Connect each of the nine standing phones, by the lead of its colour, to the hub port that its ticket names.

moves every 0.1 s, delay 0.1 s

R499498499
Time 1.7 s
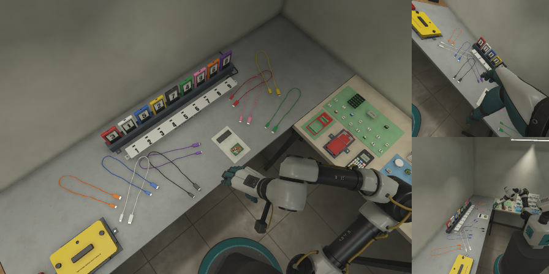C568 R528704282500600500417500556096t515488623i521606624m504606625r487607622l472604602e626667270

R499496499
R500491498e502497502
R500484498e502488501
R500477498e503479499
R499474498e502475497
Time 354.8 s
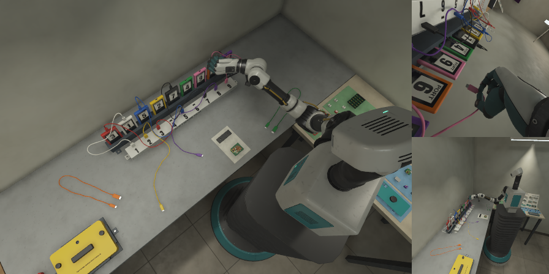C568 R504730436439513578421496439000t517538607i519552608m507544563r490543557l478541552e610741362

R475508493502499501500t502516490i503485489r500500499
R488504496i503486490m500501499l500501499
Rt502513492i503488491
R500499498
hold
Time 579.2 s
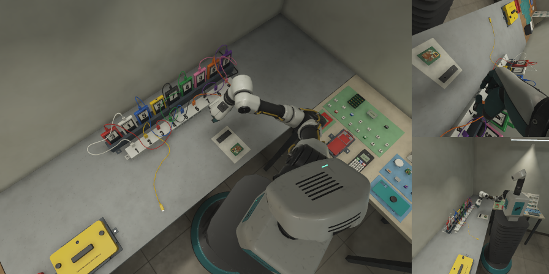C568 R514745372498590544431530435007t518531607i518563608m506543574r490540567l479539560e602722349

B517568500
B517568500
B516565500
B516564500
B515561500
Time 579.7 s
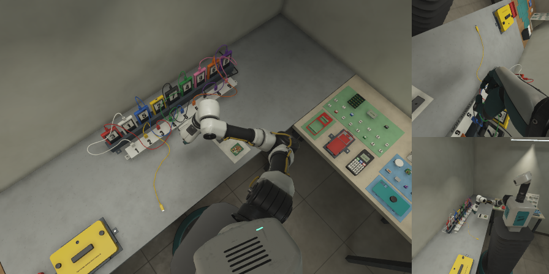C568 R484745347498590544431530435007t518531607i518563608m506543574r490540567l479539560e573721325

B514557500
B514553500
B512547501
B510541501
B509535500
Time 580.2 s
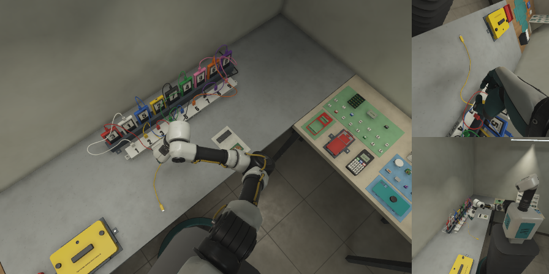C568 R460745328498590544431530435007t518531607i518563608m506543574r490540567l479539560e548721305

B507528500
B505521500
B503512500
hold
hold
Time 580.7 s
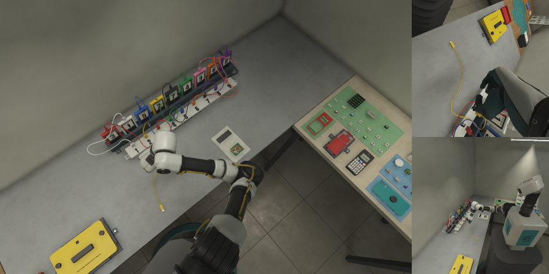C568 R451745320498590544431530435007t518531607i518563608m506543574r490540567l479539560e537720296

hold
hold
R497498497500500500500
R497498497
hold
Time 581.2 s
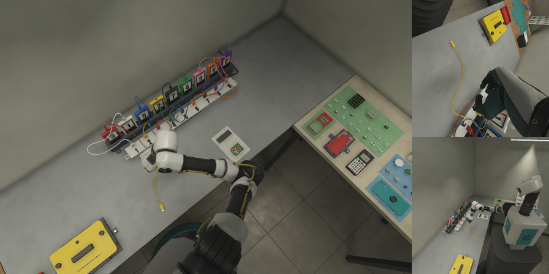C568 R451745320498590543431530435007t518531607i518563608m506543574r490540567l479539560e537721296

hold
hold
R493507495495501502500
R487517489490502503500
R481529484486503505500
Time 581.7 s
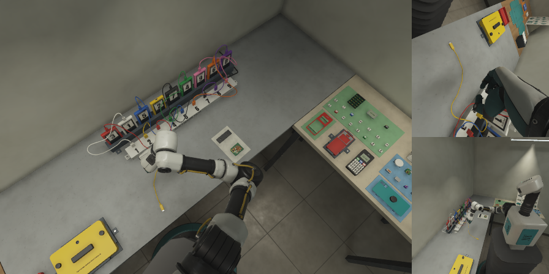C568 R450747319497592539429526434007t518531607i518563608m506543574r490540567l479539560e537722295

R479535480484504506500
R479537475482507507500
R481535471482509505500
R488530465481511500500
R497525461481512494500
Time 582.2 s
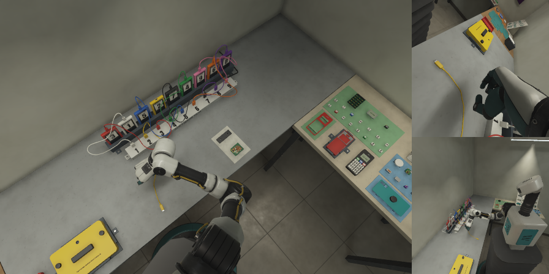C568 R440766306491599510421499439007t518531607i518563608m506543574r490540567l479539560e528738281

R508524464485510491500
R515523469490507490500
R516519477494504492500
R512513485496502494500
R506507493498501497500
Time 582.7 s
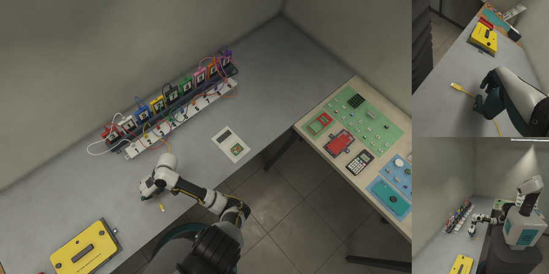C568 R446778289505599489413499451007t518531607i518563608m506543574r490540567l479539560e528745267

R501502497
hold
hold
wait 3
R500498500
hold
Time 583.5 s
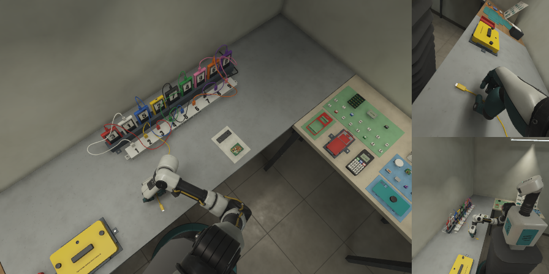C568 R447779288507599488412500452007t518531607i518563608m506543574r490540567l479539560e528745265

hold
R499499499
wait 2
R501504495
R504510491500501500500
R505513488
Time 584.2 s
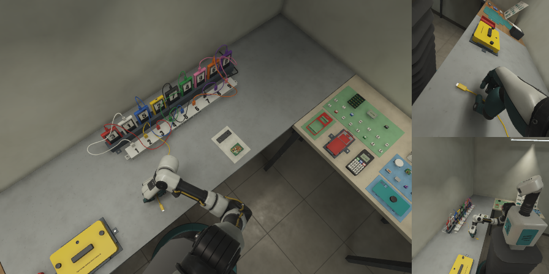C568 R447781287507599488412500452007t518531607i518563608m506543574r490540567l479539560e529745265

R505513488500501500500
R504512489
R503511492500501499500
R501508495
R500504498
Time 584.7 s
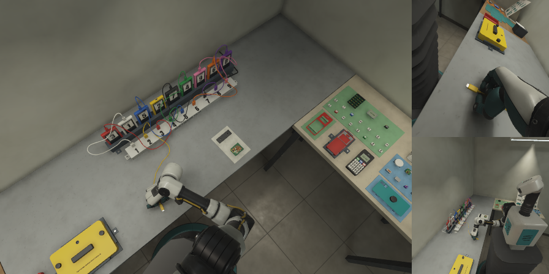C568 R450787282507599487411500454007t518531607i518563608m506543574r490540567l479539560e531747257

R499501499
hold
hold
Rt500505500i501495500
hold
hold
